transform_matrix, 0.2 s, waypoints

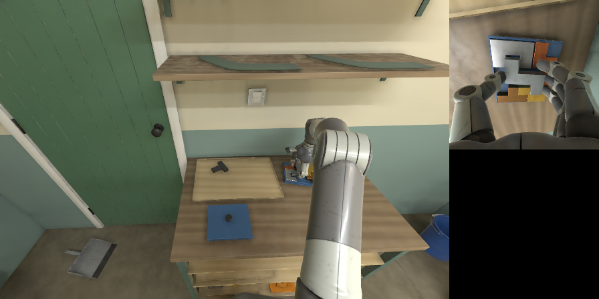R 755 -136 56, 11 -1 -99, 99 -1 11, 77, tips 0 -48 176, 30 32 177, 0 52 178, -30 51 178. Base. Camera 26 169 735, 77 11 -63, 14 -99 0
matrix: 0.009 0.994 0.113 0.755 1.000 -0.008 -0.005 -0.136 -0.004 0.113 -0.994 0.056; gripper: 0.077; thumb: 0.000 -0.048 0.176; index: 0.030 0.032 0.177; middle: 0.000 0.052 0.178; ring: -0.030 0.051 0.178
base: 0.000 0.000 0.000

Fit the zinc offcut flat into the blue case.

matrix: 0.006 0.993 0.114 0.754 1.000 -0.006 -0.007 -0.135 -0.006 0.114 -0.993 0.050; gripper: 0.062; thumb: 0.000 -0.021 0.170; middle: 0.000 0.031 0.176; ring: -0.030 0.030 0.176
